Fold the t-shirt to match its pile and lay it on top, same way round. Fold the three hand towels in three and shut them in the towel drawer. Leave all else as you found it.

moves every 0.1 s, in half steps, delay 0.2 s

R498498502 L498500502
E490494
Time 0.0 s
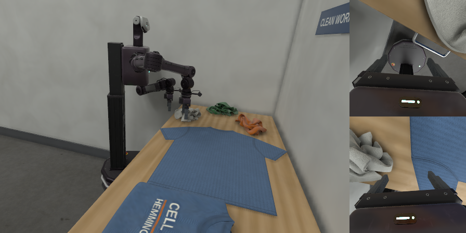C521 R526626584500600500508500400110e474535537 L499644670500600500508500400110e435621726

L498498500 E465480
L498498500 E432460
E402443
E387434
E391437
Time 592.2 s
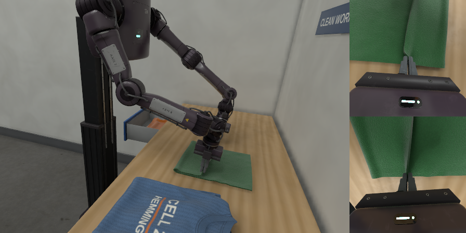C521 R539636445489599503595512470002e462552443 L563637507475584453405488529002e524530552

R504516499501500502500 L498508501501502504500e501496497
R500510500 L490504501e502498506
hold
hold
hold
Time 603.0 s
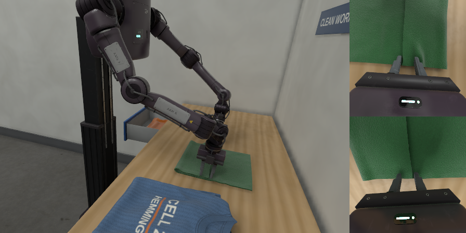C521 R543640443492600503595509470034e467549440 L560639508477584452405491530034e524531566

R521442493499502496500 L522442503503498497500
R523434493499502496500 L527434498506498494500
R525432492499500496500 L528432495512500492500
R526432489 L529432493518502492500
R528432489499500498500 L530434490520502491500
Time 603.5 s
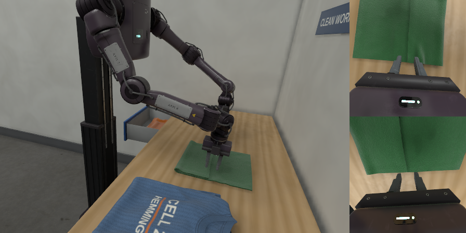C521 R548627441494600502595506470034e466549441 L566626509480587455405494529034e526526574

R530432488 L532434488520500491500e529458478
R528432489499500498500 L530434488520500491500
R528432489499500496500 L532434488520502491500
R527432487 L531434484520502491500
R532432488499500498500 L534434481520500491500
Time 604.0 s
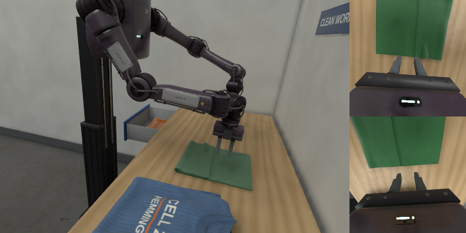C521 R557608438496600502595504470034e471547444 L575608506488595472404496529034e532516573

R532434488499500496500 L534436476520500491500
R531438486 L534436474520502491500
R529440486499500498500 L529440472518502492500
R525444488499500498500 L527446472517500493500
R520456491 L520456477513500494500
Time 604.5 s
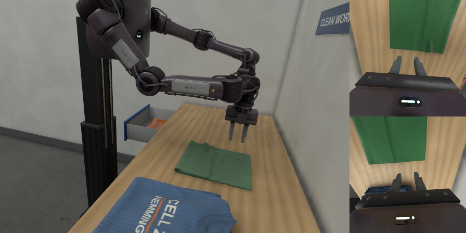C521 R567591435499600501595501469034e479541445 L586591500495599491405498530034e538505558

R515468493499500498500 L513468483511500494500
R506482498 L506482492
hold
hold
hold
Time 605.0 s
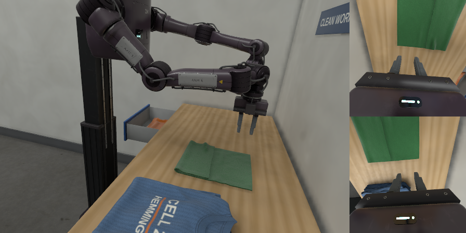C521 R571582432500600501595500469034e485536444 L591582495500600500404500529034e537497542

hold
hold
L492500502
R496500501 L490500503
hold
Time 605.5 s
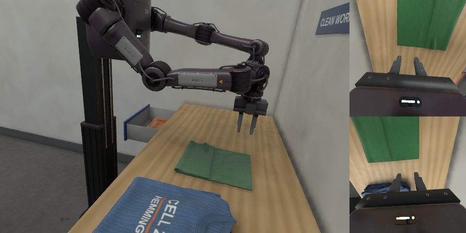C521 R571582433500600500595500469034e485536444 L591582495500600500404500529034e537497542

hold
hold
R496500501 L494502502
R496508501e506504494 L494510502e496510482
R496520501e506516494 L494520502e497522484
R496532501e506528494 L494530502e498534486
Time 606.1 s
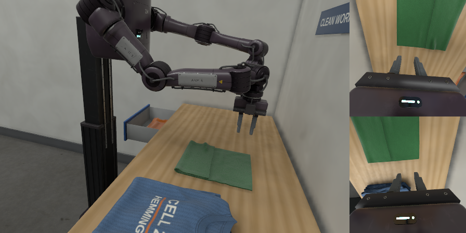C521 R571583433500600500595500469034e485536444 L591583495500600500404500529034e537498543

R498540501e506534492 L494540502e495542485
R498548501e503536491 L494550502e494546483
R496548501e505534490 L494548502e494544483
R494540500e506534492 L494540502e495542485
R496536499e506534494 L495536504e496540487
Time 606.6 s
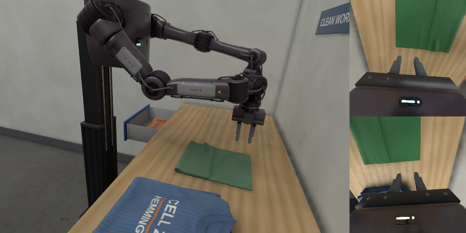C521 R571593433500600500595500469034e484545444 L591593495499600500404499529034e537507542

R496538501e506532494 L495538504e496540487
R496536501e506532494 L494536502e498538486
R498536501e506532494 L494536502e498540486
R498538501e506532494 L494536502e495540485
R496536501e506532494 L494536502e496540487
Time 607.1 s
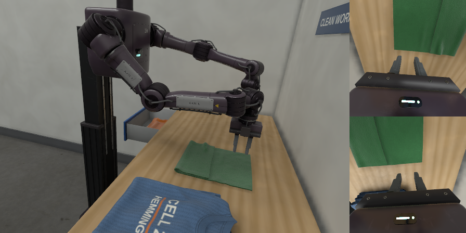C521 R571605433500600500595500469034e484556444 L591605495499600500404499529034e537519542

R496538501e506534494 L494538502e496540487
R496540501e506534494 L495540504e496542487
R496538501e504534494 L495538504e496540487
R498534501e504532494 L494534502e498538486
R496536501e506532494 L494534502e496538487
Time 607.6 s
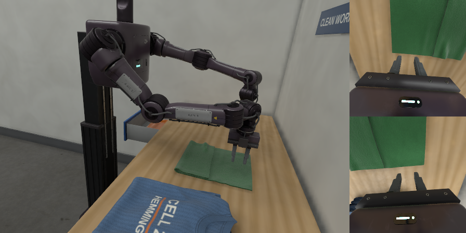C521 R571616433500600500595500469034e485568444 L591616495500600500404500529034e537530542

R496536501e506532494 L494536502e498540486
R498530501e507532496 L494530502e498536488
R498518501e508526498 L494518502e499528490
L495506504
R496498501
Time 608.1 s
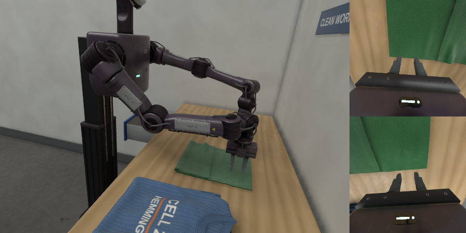C521 R571626433500600500595500469034e485578444 L591626495499600500404499529034e537540542

hold
hold
hold
hold
B506501500
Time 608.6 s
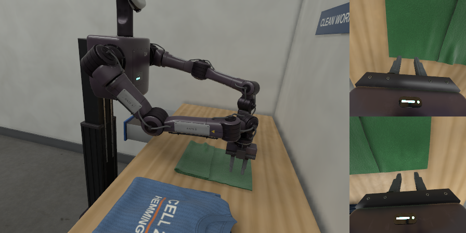C521 R571627433500600500595500469034e485580444 L591627495500600500404500529034e537542543

B515503500
B524505500
B529506500
B527506500
L496498501 B518504500
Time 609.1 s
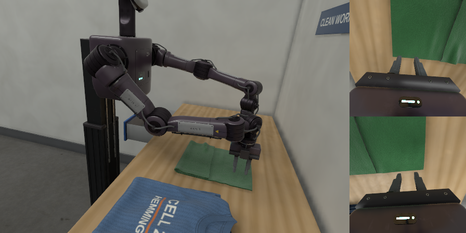C521 R576627432500600500595500469034e491580443 L596627494500600500404500530034e543542541

B507502500
hold
hold
hold
hold
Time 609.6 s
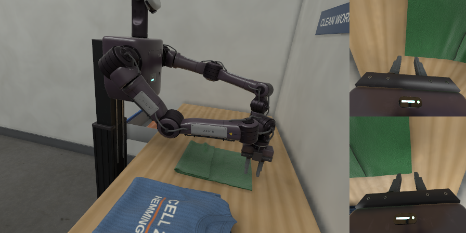C521 R586627431500600500595500469034e499581444 L606627494500600500404500529034e552542542

hold
hold
hold
hold
hold
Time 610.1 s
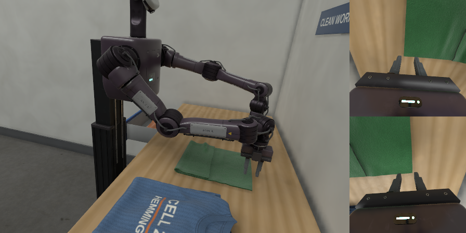C521 R586627431500600500595500469034e499580443 L605628493499600500404499529034e551542541

R500506500 L496504501
R501514497501500502500 L496512501501500502500
R501520497501500504500 L496520501
R502522499 L494526500501500504500
R500524500501500502500 L489534504502500506500
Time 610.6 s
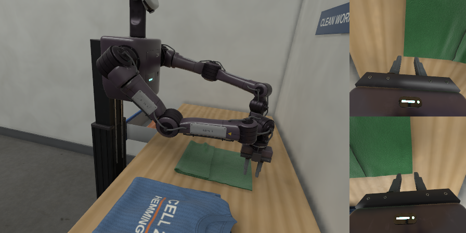C521 R586629431499600501595501470034e499580442 L605629494499600500404499529034e551543539

R500526500501500504500 L496522499501502502500
R500524500501500504500e515480487 L505510490499502496500e481500460
R499524503e513470487 L498514501500500500500e494486489
R497520503500500500500e511474488 L483530514502500506500e496498495
R492524502e508490491 L477540520504500507500e491520490
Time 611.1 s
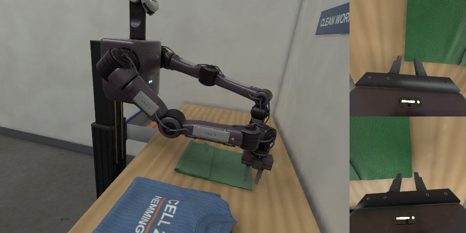C521 R587636431495600502595505470034e501578440 L607635492497600500405498530034e546545526

R498516501e508490493 L489522510e490520489
R498512501e507488496 L491512505e491516490
R496504501e508490498 Le494512496
Re506492498
hold
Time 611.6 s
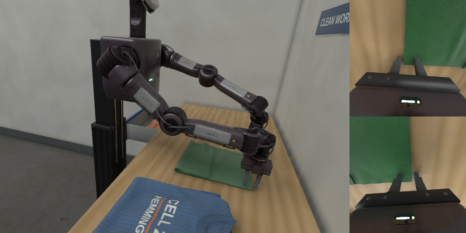C521 R587642431495600502595505469034e502576438 L606642493495600502405494530034e544546524

hold
hold
hold
L491496505
R497496503 L490494507
hold
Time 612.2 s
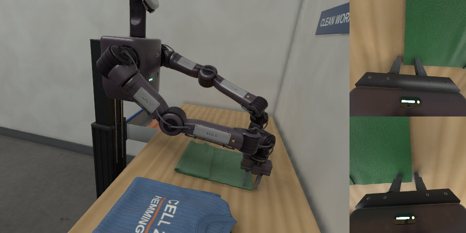C521 R587642431495600502595505469034e502576438 L606642493495600502405495530034e544547524

hold
hold
R496498501 L493498504
R496500501 L491500505
R496504501 L490502503
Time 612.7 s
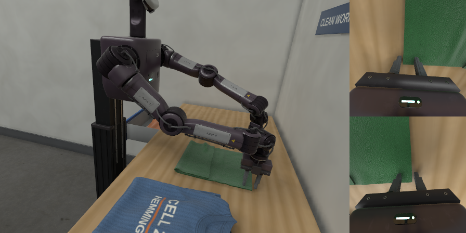C521 R587642431495600502595505470034e502576438 L606642493495600502405495530034e545546524

R496504501 L491504505
R494504502 L491504505
R494504502 L491502505
L490502503
R496504501
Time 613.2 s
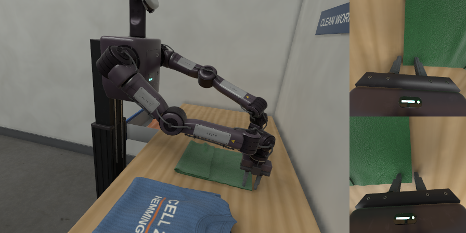C521 R587643431495600502595505470034e502576438 L606643493495600502405495530034e544547524

hold
R494504502
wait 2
R494504502500500500497 L491502505500500500497
R494504502500500500496
hold
L492502502500500500496
L492502502499500498497
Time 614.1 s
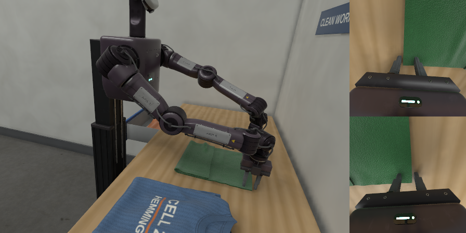C521 R587643431495600502595505469034e502575438 L605643493495600502405495530034e544547524

R496504501500500500497
L495502504498500501497
R498504501500500500497
L494502502500500500497
R496504501500500500497
